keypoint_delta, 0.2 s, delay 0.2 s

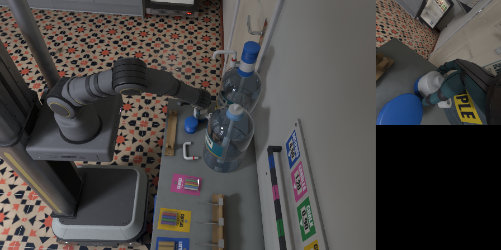R 100 955 769, 0 100 0, 30 0 95, 72, tips 13 -3 105, 20 81 106, 6 82 105. Base. Camera 1010, 4 81 58, 100 -5 0

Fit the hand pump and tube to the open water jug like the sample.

R501500500502500507497500491t500504500i500496500m500495500 B500500500
